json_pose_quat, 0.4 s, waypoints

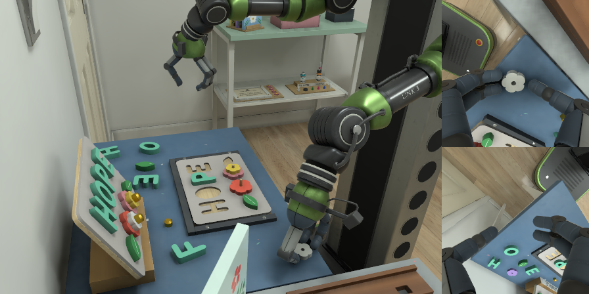R 376 -289 881, 0 0 -100, -66 75 0, 50, tips 0 -34 131, 12 33 132, -12 33 132. L 373 268 760, 0 0 -100, 89 45 0, 36, tips 0 27 129, 12 -26 130, -12 -27 130. Base. Camera 709 667 1268, -35 -79 -50, -91 41 0
{"right": {"position": [0.376, -0.289, 0.881], "rotation": [0.001, -0.354, 0.935, 0.000], "gripper": 0.050, "thumb": [0.000, -0.034, 0.131], "index": [0.012, 0.033, 0.132], "middle": [-0.012, 0.033, 0.132]}, "left": {"position": [0.373, 0.268, 0.760], "rotation": [0.002, 0.523, 0.852, 0.000], "gripper": 0.036, "thumb": [0.000, 0.027, 0.129], "index": [0.012, -0.026, 0.130], "middle": [-0.012, -0.027, 0.130]}, "base": [0.000, 0.000, 0.000]}

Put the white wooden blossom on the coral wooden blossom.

{"right": {"thumb": [0.000, -0.034, 0.130]}, "left": {"position": [0.372, 0.267, 0.758], "rotation": [0.001, 0.523, 0.852, -0.001], "gripper": 0.029, "thumb": [0.000, 0.023, 0.129], "index": [0.012, -0.021, 0.130], "middle": [-0.012, -0.023, 0.130]}}
